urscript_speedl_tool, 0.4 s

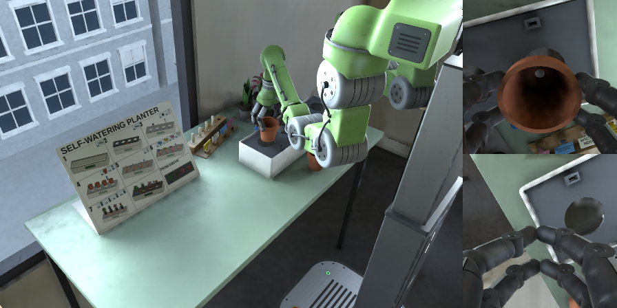R 442 745 1469, 0 100 0, -92 0 -40, 0, tips 19 -9 145, 18 4 146, -18 6 146, -18 -7 146. L 135 770 1184, 0 100 0, -85 0 -53, 61, tips 19 38 146, 18 -39 146, -18 -39 146, -18 38 146. Base. Camera 1744, 0 61 79, 100 0 0

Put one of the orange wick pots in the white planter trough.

speedl(in_tool([-0.001, 0.000, 0.001, 0.00, 0.00, 0.00]), a=5) # right
rq_move(254) # right
set_thumb([0.000, 0.000, 0.000]) # right
set_index([0.000, 0.000, 0.000]) # right
set_middle([0.000, 0.000, 0.000]) # right
set_ring([0.000, 0.000, 0.000]) # right
speedl(in_tool([-0.001, 0.017, 0.012, 0.01, -0.01, 0.00]), a=5) # left
rq_move(162) # left
set_thumb([0.000, 0.000, 0.000]) # left
set_index([0.000, 0.000, 0.000]) # left
set_middle([0.000, 0.000, 0.000]) # left
set_ring([0.000, 0.000, 0.000]) # left
set_base([0.000, 0.000, 0.000])
